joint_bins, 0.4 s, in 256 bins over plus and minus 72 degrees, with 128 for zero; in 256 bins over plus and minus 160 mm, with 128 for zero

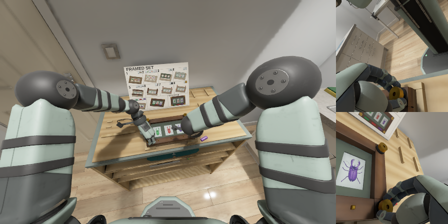R joints 135 -1 35 122 51 8 46, 467 -135 914, -2 0 -100, 88 -48 -1, 16, tips 14 25 104, 20 54 105, 5 54 105, -8 36 47. L joints 127 8 10 96 -26 -54 -111, 424 104 911, -1 0 -100, 67 74 -1, 16, tips 13 -26 104, 20 -54 105, 5 -56 105, -8 -35 47. Torso joints 717. Base. Head 0 47. Camera 134 1 1450, 68 0 -73, 0 -100 0

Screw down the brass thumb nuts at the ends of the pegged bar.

118 116 133 100 151 85 168 4 127 126 129 128 130 128 128 129 128 128 128 128 124 104 118 111 114 101 92 4 128 128 128 128 128 128 128 128 128 128 128 128 127 128 128 128 128 128
